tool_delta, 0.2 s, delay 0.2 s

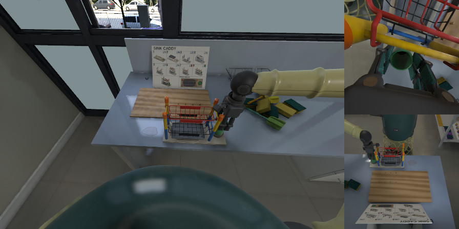R 253 466 342, 0 100 -1, 5 0 100, 49. Camera 576, 0 76 65, 100 0 0

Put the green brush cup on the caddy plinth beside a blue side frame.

R500500511500500500490
